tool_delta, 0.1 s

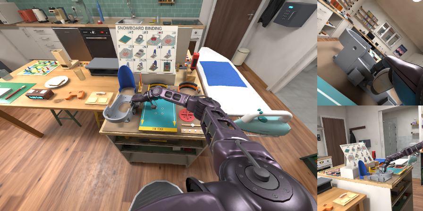R -158 513 443, -41 91 3, -91 -42 6, 2, tips 14 31 103, 18 46 105, 2 45 105, -10 46 101, -23 49 91. Base. Head -21 48. Camera 550, 0 75 66, 100 0 0

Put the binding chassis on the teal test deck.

R500502494499500500498t504535479i498478489m502491495r500496498l500499500
